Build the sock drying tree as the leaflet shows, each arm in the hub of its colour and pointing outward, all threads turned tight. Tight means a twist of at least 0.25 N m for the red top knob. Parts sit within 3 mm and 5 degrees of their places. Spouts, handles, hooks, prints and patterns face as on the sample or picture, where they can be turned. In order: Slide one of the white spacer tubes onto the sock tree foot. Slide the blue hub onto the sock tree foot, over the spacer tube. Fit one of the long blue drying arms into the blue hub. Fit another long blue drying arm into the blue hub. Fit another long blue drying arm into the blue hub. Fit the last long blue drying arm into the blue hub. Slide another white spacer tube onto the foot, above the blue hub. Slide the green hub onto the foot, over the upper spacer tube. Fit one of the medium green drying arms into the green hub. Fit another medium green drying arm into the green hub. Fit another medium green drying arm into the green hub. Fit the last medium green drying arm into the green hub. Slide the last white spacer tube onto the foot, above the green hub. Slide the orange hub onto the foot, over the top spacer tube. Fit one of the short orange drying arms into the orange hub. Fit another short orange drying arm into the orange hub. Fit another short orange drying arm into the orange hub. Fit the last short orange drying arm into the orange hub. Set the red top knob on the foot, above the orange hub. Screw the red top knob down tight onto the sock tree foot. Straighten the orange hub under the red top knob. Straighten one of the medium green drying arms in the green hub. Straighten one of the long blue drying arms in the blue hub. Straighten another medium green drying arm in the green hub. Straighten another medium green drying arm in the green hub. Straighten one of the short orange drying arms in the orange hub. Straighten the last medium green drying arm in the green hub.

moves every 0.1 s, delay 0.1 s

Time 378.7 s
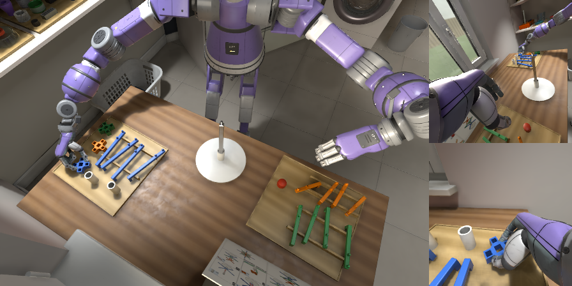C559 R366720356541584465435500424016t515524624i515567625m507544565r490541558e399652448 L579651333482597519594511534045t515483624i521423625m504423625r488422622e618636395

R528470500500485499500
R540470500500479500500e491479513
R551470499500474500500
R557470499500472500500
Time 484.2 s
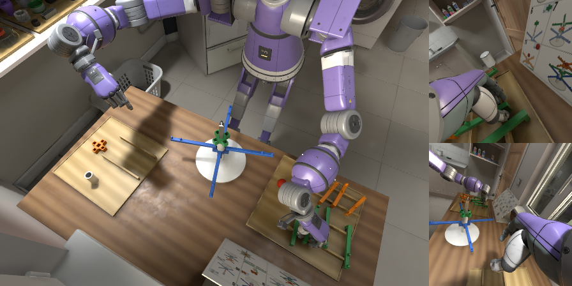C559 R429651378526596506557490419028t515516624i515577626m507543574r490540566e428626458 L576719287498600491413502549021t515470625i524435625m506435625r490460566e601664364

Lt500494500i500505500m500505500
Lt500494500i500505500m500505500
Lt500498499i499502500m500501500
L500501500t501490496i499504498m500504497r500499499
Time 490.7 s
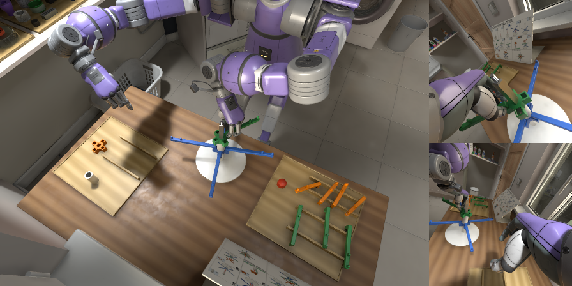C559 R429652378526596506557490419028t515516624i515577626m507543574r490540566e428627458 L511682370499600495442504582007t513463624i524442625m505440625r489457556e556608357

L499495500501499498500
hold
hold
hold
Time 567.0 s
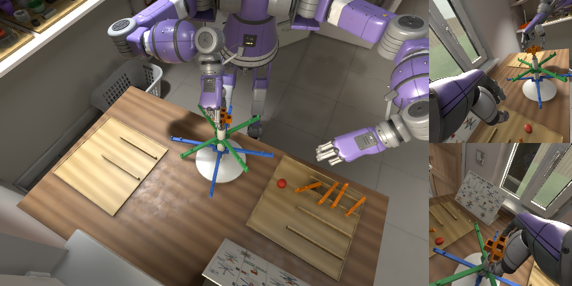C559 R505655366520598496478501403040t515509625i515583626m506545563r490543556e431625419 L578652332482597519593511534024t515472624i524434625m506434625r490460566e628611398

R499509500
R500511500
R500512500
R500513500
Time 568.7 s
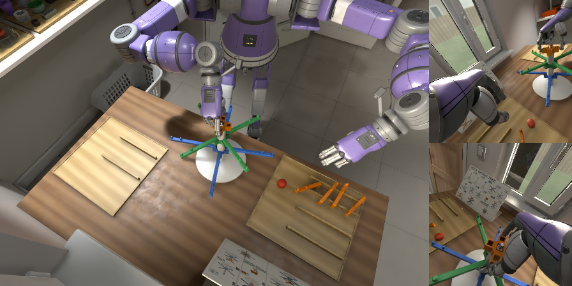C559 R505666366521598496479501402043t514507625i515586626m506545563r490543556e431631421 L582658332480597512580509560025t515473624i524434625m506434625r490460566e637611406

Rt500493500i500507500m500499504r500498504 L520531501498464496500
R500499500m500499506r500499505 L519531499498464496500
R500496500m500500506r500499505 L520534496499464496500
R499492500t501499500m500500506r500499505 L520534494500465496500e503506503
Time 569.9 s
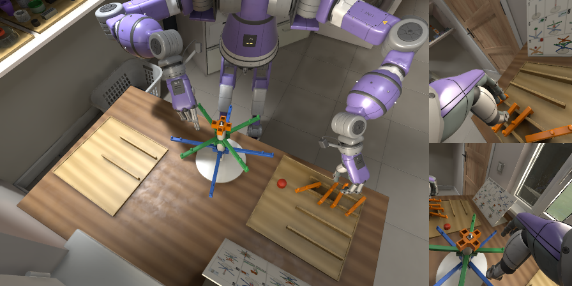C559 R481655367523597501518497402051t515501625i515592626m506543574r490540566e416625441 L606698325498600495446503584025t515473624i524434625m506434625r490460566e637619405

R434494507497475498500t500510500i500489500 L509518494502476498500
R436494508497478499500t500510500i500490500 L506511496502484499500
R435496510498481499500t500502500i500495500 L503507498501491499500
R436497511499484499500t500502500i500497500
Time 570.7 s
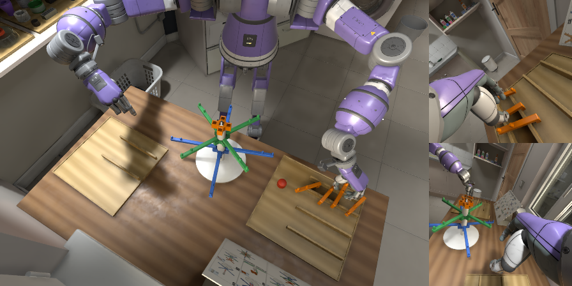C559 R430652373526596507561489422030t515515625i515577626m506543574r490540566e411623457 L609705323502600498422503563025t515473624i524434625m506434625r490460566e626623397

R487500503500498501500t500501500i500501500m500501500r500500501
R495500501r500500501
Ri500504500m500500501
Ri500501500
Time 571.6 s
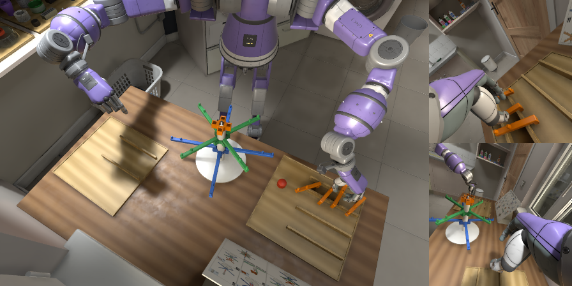C559 R425652374525596508563490423029t515516625i515577625m506543574r490540566e411623456 L609708321502600498423502563025t515473624i524434625m506434625r490460566e625625396

L497525489
L499523494
L500516499
L500510500
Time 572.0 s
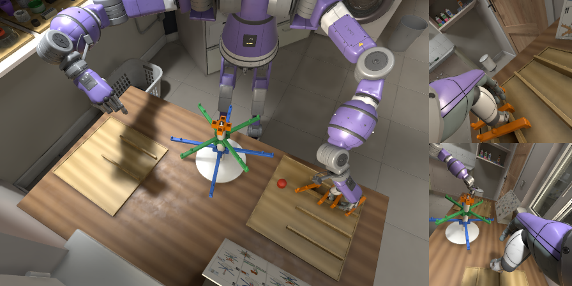C559 R425652374525596508563490423029t515516625i515577625m506543574r490540566e411623456 L608717318502600499423502563025t515473624i524434625m506434625r490460566e618631393

hold
hold
L500500500t500498500i500502500m500502500
Lt500495500i500505500m500505500
Li500505500
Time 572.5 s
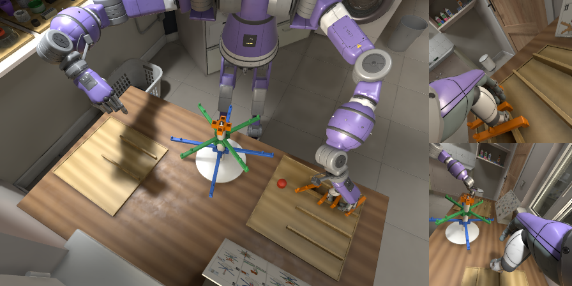C559 R425652374525596508563490423029t515516625i515577625m506543574r490540566e411623456 L608719318502600498423503563024t515473624i524434625m506434625r490460566e617633393

Lt500496500i500505500m500505500
Lt500496500i500505500m500505500
Lt500496500i500505500m500505500
Lt500496500i500506500m500505500
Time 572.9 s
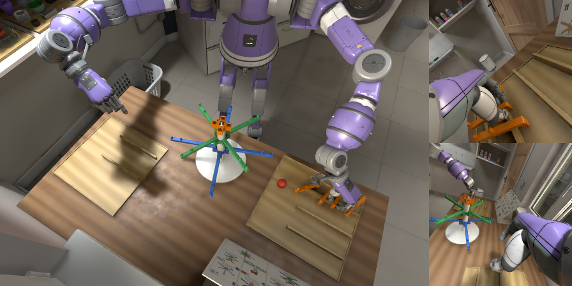C559 R425652374525596508563490423029t515516625i515577625m506543574r490540566e411623456 L608719318502600498423503563012t515468624i524440626m506440625r490460566e617633393

Lt500498499i500502499m500501499
Lt501489497i499505498m500504498r500500498
Lt502481493i498507496m499508495r500500497
Lt502478492i498509496m499510495
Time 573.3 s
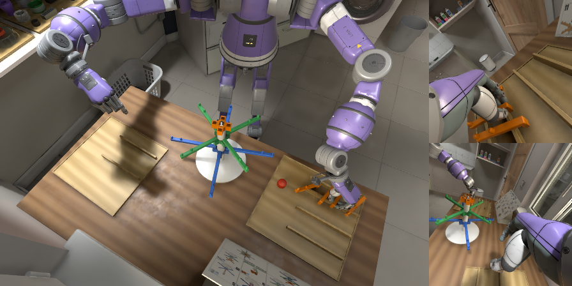C559 R425652374525596508563490423029t515516625i515577625m506543574r490540566e411623456 L608719318502600498423503563009t515467624i524443625m506442625r490460566e617633393

Li498511496r500500497
Lr500500497
hold
Lr500500497
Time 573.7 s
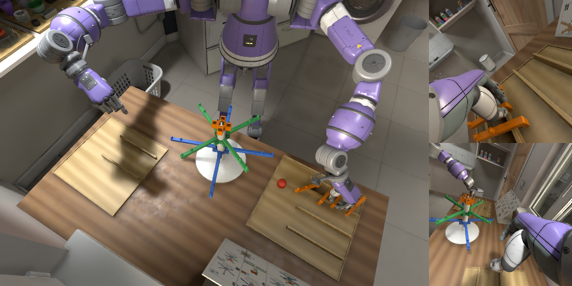C559 R425652374525596508563490423029t515516625i515577625m506543574r490540566e411623456 L608719318502600498423503563007t515465624i524443625m506442625r490460562e617633393

Lt503477491i497511496m500511495
L500496500t503475490i497512495m500512494r500499497e500495499
L499492500i497513495e501492499
L497483501500501500500r500499498e505488500
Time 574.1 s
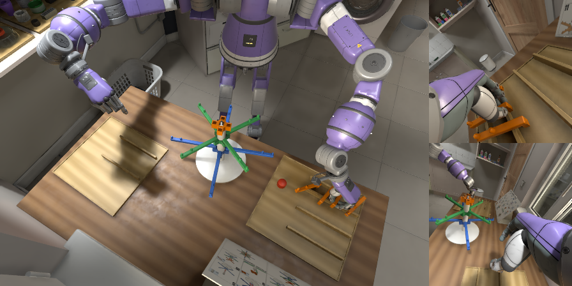C559 R425652374525596508563490423029t515516625i515577625m506543574r490540566e411623456 L608718318502600498423503563007t515465624i524443625m507443625r490459558e617633393

L493478504500503500500t504475489r500499498e509485502
L484470509500506500500r500499499
L474468515501509500500
R500500500 L464467519501512500500m498513494r500499499
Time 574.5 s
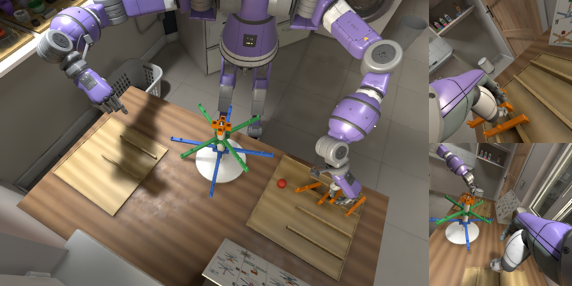C559 R425652374525596508563490423029t515516625i515577625m506543574r490540566e411623456 L603708320502600498426503568007t515465624i524443625m507442625r490458556e621626394

L456466523500515500500
L451466525500517500500e503479501
L451467526501517500500e498478499
L451468526501518500500e495480498
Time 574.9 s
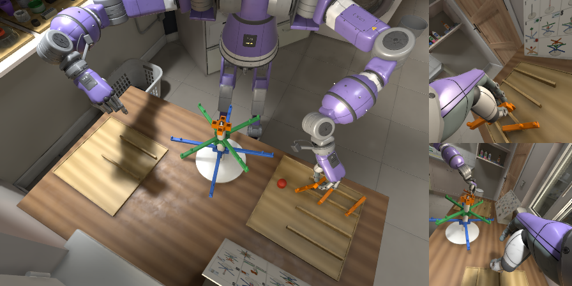C559 R425652374525596508563490423029t515516625i515577625m506543574r490540566e411623456 L582693330502600497445503584007t515465624i524443625m505443625r490457555e624616395

L452468525501517500500e494483498
L452468525501517500500e489482496
L450468525501517500500
L451469526501518500500
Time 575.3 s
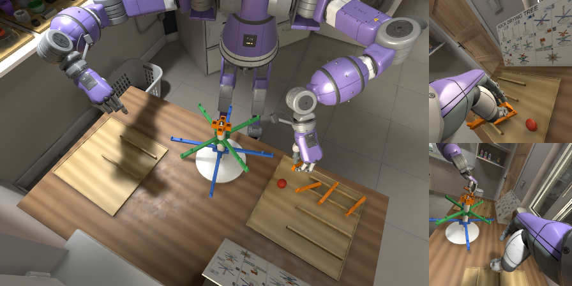C559 R425652374525596508563490423029t515516625i515577625m506543574r490540566e411623456 L565681338501600497464503593007t515465624i524443625m505443625r490457555e621610394

L450469526500518500500
L451469526500517500500e480480495
L451469527500516500500e476478495
L451468526501515500500e474481495
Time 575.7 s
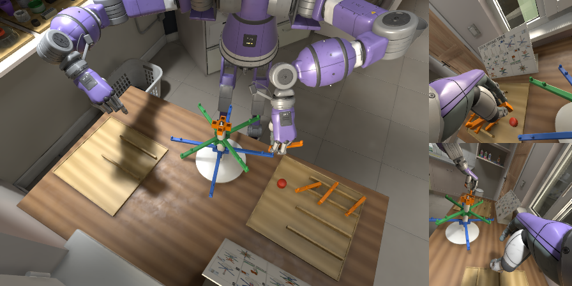C559 R425651374525596508563490423029t515516625i515577625m506543574r490540566e411623456 L542667350501600497491503600007t515465624i524443625m505443625r490457555e611601391

L451470526501515500500e473482496
L451471526500515500500e470482497
L455475524500514500500e470485498
L462485520501510500500e473490498
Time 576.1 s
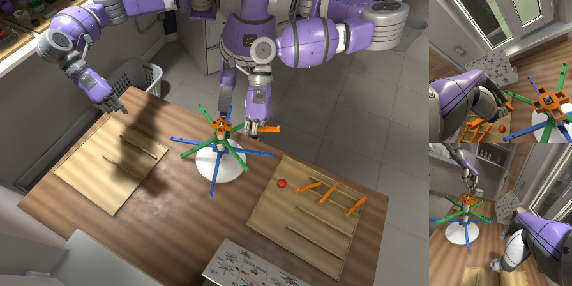C559 R425652374525596508563490423029t515516625i515577625m506543574r490540566e411623456 L522655360501600497512503599007t515465624i524443625m505443625r490457555e599594389

L471493514501507501500
L481500509500504501500
L490503504
hold
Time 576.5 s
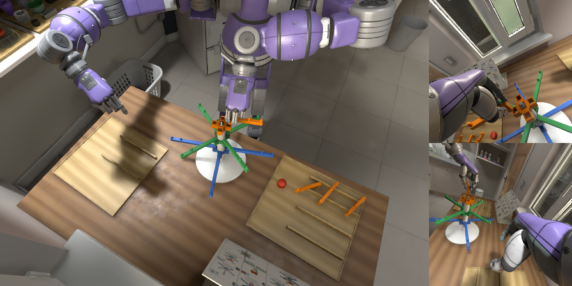C559 R425652374525596508563490423029t515516625i515577625m506543574r490540566e411623456 L513654363500600497518503598007t515465624i524443625m505443625r490457555e593593388

L499502500
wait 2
L501501500t503475490i497514494m500512494
L501503500500500501500
L501505500
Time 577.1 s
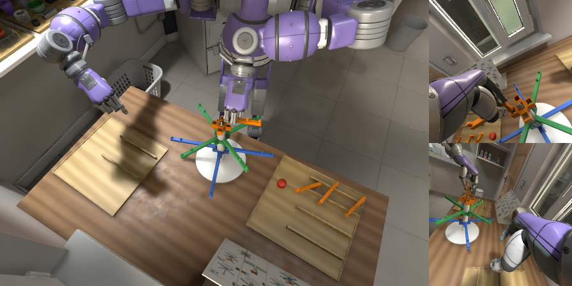C559 R425652374525596508563490423029t515516625i515577625m506543574r490540566e411623456 L512654364500600497518503598007t515465624i524443625m506443625r490457555e592594388

L501506500499501501500
L501508500
L500509501
L500510500
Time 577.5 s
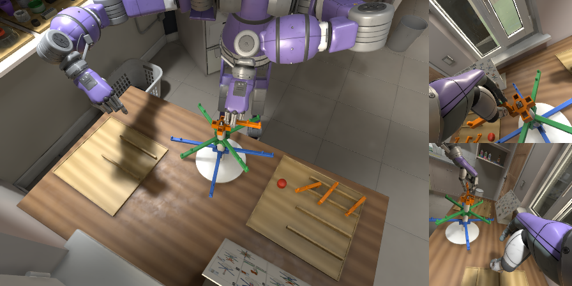C559 R425652374525596508563490423029t515516625i515577625m506543574r490540566e411623456 L513657364498600497519504598007t515465624i524444625m506443625r490457555e593595388

L500512500
L499514500
L499514501500499499500
L499513501500499498500
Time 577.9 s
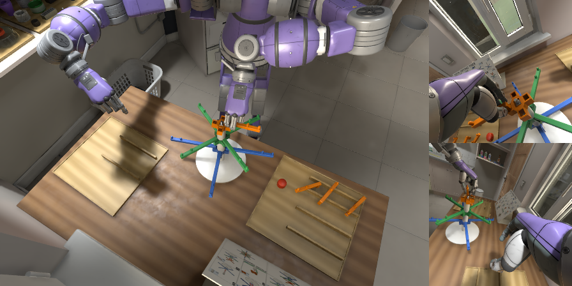C559 R425652374525596508563490423029t515516625i515577625m506543574r490540566e411623456 L513660363498600496519504598007t514465624i524444625m506443625r490457555e593597387

L499512501500499498500
L499511501
L500512501
hold
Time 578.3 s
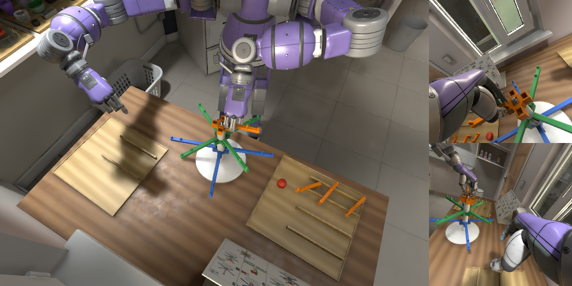C559 R425651374525597508563490423029t515516625i515577625m506543574r490540566e411623456 L513662363500600495518505598006t514465624i524444625m506443625r490457555e591598386

hold
L500508501501500498500
L499505501
L499501501500500498500e495495501
L499497501500500498500
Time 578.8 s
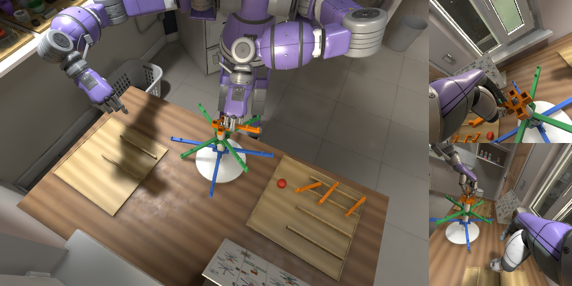C559 R425652374525596508563490423029t515516625i515577625m506543574r490540566e411623456 L513662363501600495517504598007t514465624i524444625m506443625r490457555e590598387

L499495501500500497500
L499495500
L500497500499500498500
hold
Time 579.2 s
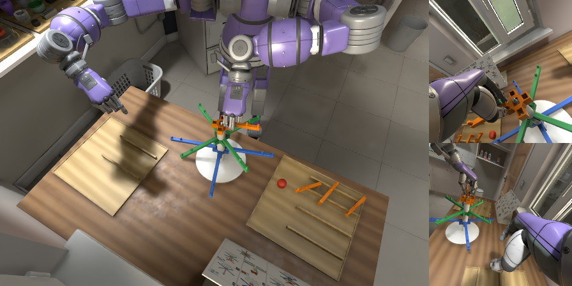C559 R425652374525596508563490423029t515516625i515577625m506543574r490540566e411623456 L512660364504600495518504598007t515465624i524444625m506443625r490457555e589596387

hold
hold
L500499500500500499500
L499498500500500498500
hold
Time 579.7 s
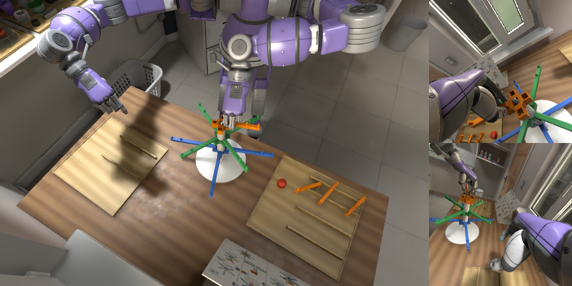C559 R425652374525596508563490423029t515516625i515577625m506543574r490540566e411623456 L512660364505600495518504598007t515465624i524444625m506443625r490457555e588595387

hold
hold
L500499500499500499500
L499498500499500498500
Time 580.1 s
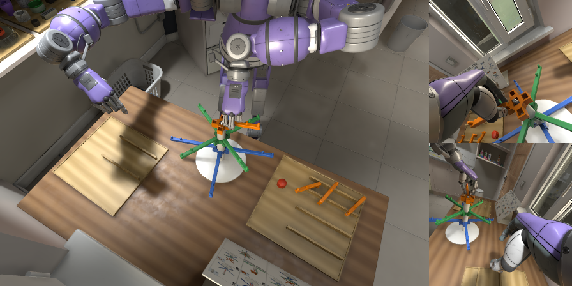C559 R425652374525596508563490423029t515516625i515577625m506543574r490540566e411623456 L512660364507600495518504598007t515465624i524444625m506443625r490457555e587595387

hold
L500500500500500499500
hold
hold
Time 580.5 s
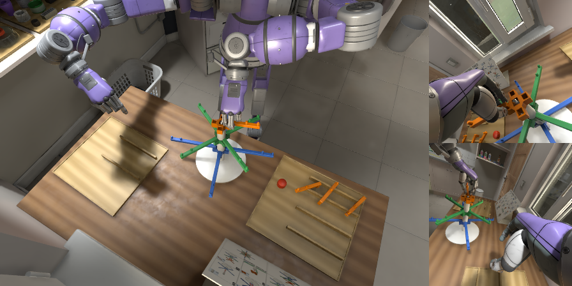C559 R425652374525596508563490423029t515516625i515577625m506543574r490540566e411623456 L512659364508599494518505598007t515465624i524444625m506443625r490457555e586594387

hold
hold
L502505500502500506500t502474489i497512495
L504509499503500510500t502480493i498509497m499509496
L504508499502500509500t501493498i499503499m500503499
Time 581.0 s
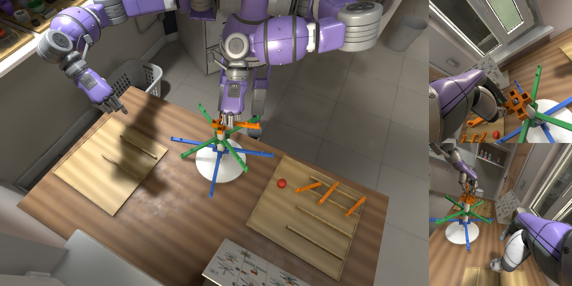C559 R425652374525596508563490423029t515516625i515577625m506543574r490540566e411623456 L512660364506600495518504598007t514465624i524444625m506443625r490457555e588595387

Lt500501500i501500500m500499500
Lt500501500i500499500
Lt500502500i500498500m500499500
Lt500502500i500498500m500498500
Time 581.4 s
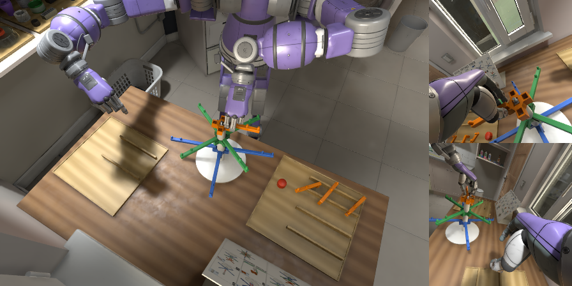C559 R425652374525596508563490423029t515516625i515577625m506543574r490540566e411623456 L513662364498600496517504598010t514467624i525442626m506441626r490457555e592598387

Lt500505500i500493500m500494500r500501502
Lt501506500i500493500m500493500r500501505
Lt501504500r500502508
Lt501501500m500498500r500502506
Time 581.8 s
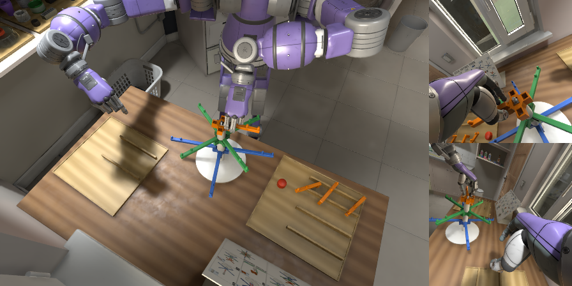C559 R425652374525596508563490423029t515516625i515577625m506543574r490540566e411623456 L513662364498600496517504598020t514472624i524437625m506436625r490458557e592598387

L500499500r500501505
L502496500r500500503
L504492499
L510487497500499500500
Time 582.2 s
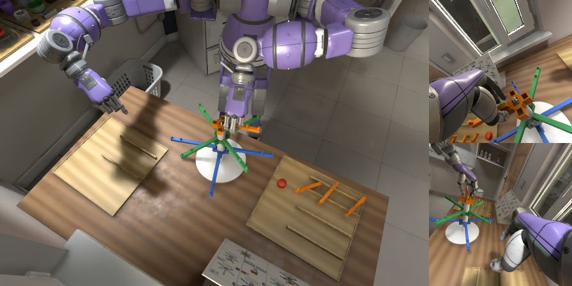C559 R425652374525596508563490423029t515516625i515577625m506543574r490540566e411623456 L513661364498600496517504598024t515473624i524434626m506434626r490460565e592598387

L517483495500498500500r500500501
L529480491500496500500e528489508
L539481488501493500500i499499500m500499500e534489511
L549486484501491499500e540494513
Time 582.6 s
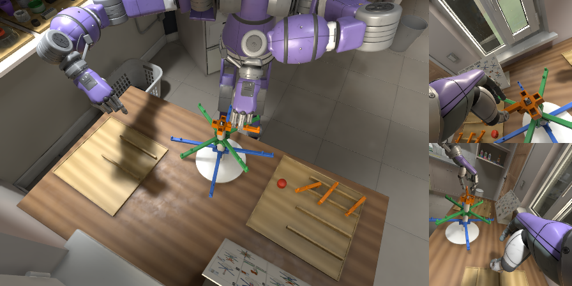C559 R425652374525596508563490423029t515516625i515577625m506543574r490540566e411623456 L520655362498600496514504599024t515473624i524434626m506434626r490460566e600595389

L556490481500489499500e544499515
L559502480501488499500e544508515
L559505479500488500500e543511517
L557510479500489500500e539512518
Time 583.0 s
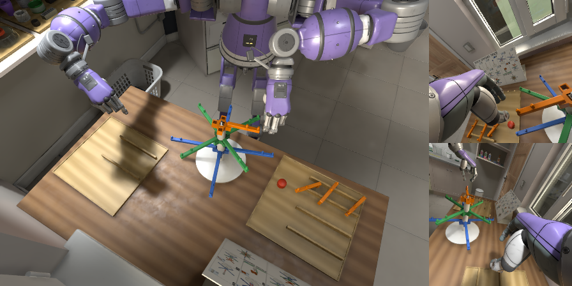C559 R425652374525596508563490423029t515516625i515577625m506543574r490540566e411623456 L542651355499600497500503600024t515473624i523433626m506433626r490460566e617595395

L557517479500488499500e534514517
L555522479500488499500e530517516
L554526480500489499500e527518516
L552528480500489500500e525518516
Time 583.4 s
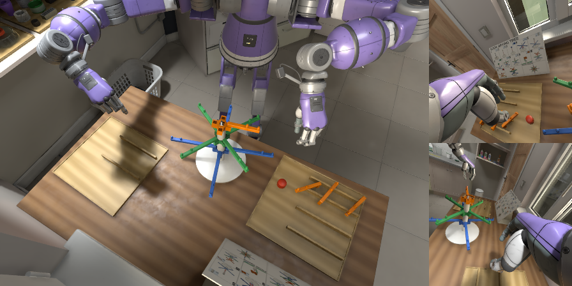C559 R425652374525596508563490423029t515516625i515577625m506543574r490540566e411623456 L566657348500600497483503599024t515473624i523433626m506433626r490460566e631600403

L551531481500489500500e520518514
L550534482500490499500e515518511
L551534481500490499500e515516512
L549535482500490500500e511516509
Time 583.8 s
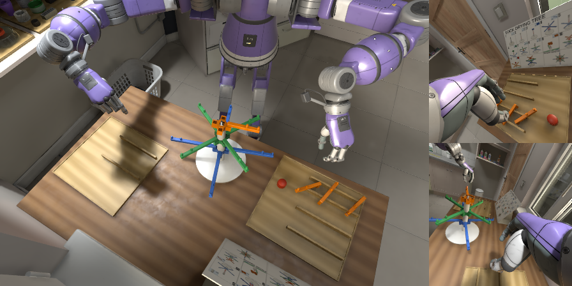C559 R425651374525596508563490423029t515516625i515577625m506543574r490540566e411623457 L587670341500600497469503595024t515473624i523433626m506433626r490460566e640608409

L549536482500490500500e508514507
L548536483499490500500
L550537483499490500500
L549538484500490500500
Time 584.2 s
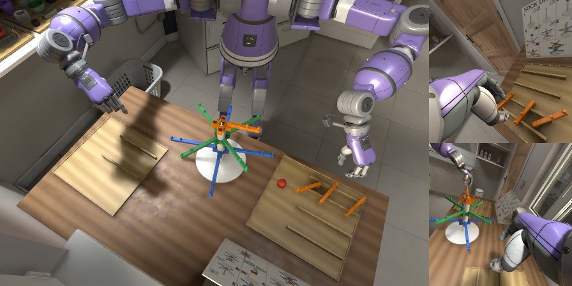C559 R425651374525596508563490423029t515516625i515577625m506543574r490540566e411623456 L610687333501600498454502589024t515473624i523433626m506433626r490460566e644616413

L548535485500491500500
L545533486500491499500e496511496
L539528488499492499500e494509493
L528520491499495500500
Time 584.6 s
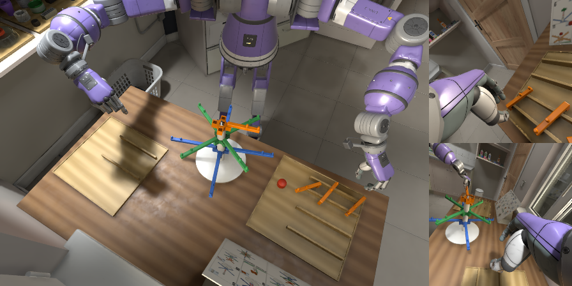C559 R425652374525596508563490423029t515516625i515577625m506543574r490540566e411623456 L628699329501600499444502583024t515473624i523433626m506433626r490460566e643620412

L518514495500497500500
L509506497
L503502499
hold
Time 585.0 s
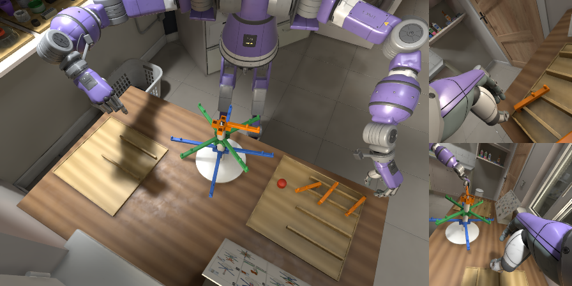C559 R425652374525596508563490423029t515516625i515577625m506543574r490540566e411623456 L637706326501600498440502580024t515473624i523433626m506433626r490460566e642622411

hold
L497504496
L494510492
L492518489
L493523488
